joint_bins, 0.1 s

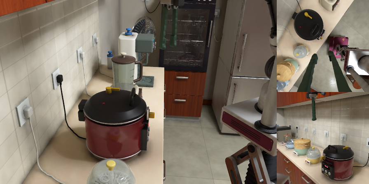R joints -63 15 9 81 -4 84 58, 213 454 513, 1 0 -100, 25 -97 0, 40. Torso joints 319. Camera -568 984 760, 80 -42 -43, -46 -89 2

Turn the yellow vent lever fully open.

133 136 128 124 127 123 112 105 128
